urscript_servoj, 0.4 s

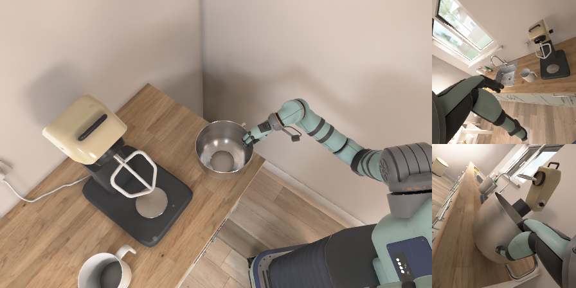R joints -20 19 47 110 -132 83 106, 274 -508 97, 34 6 -94, 93 16 34, 0, tips 13 37 103, 17 48 102, 4 47 106. L joints 151 42 -78 87 -107 123 -143, 278 -34 650, 0 0 -100, -100 0 0, 81, tips 13 10 103, 18 -89 104, 3 -89 105. Torso joints 418. Camera 494 -74 1007, -10 -44 -89, -99 15 3
servoj([-0.3449, 0.3326, 0.8172, 1.9234, -2.3035, 1.4424, 1.8498]) # right
rq_move(255) # right
set_thumb([0.013, 0.037, 0.103]) # right
set_index([0.017, 0.048, 0.102]) # right
set_middle([0.004, 0.047, 0.106]) # right
servoj([2.6373, 0.7387, -1.3631, 1.5155, -1.8621, 2.1425, -2.4882]) # left
rq_move(0) # left
set_thumb([0.013, 0.010, 0.103]) # left
set_index([0.018, -0.089, 0.104]) # left
set_middle([0.003, -0.089, 0.105]) # left
set_torso([0.418])

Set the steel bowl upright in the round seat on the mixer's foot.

servoj([-0.3232, 0.4464, 0.7608, 1.9806, -2.4375, 1.5278, 2.0200]) # right
set_thumb([0.017, 0.066, 0.086]) # right
set_index([0.017, 0.042, 0.100]) # right
set_middle([0.004, 0.031, 0.097]) # right
servoj([2.6368, 0.7408, -1.3627, 1.5177, -1.8620, 2.1423, -2.4877]) # left
